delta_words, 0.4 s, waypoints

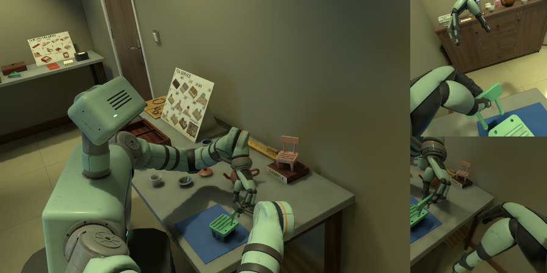R 71 632 698, -33 88 34, 71 -1 70, 81, tips 13 -9 104, 18 87 105, 3 87 105. L 6 674 857, -42 86 -27, -64 -7 77, 1, tips 15 -32 104, 15 -46 106, 4 -44 104. Base. Camera 802, -6 45 89, 99 14 0

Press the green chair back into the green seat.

R right 0 tipaway 0t500500500i500500500 L right 0 tipaway 0 close 1t500481492i501517492m500504497 B500500500
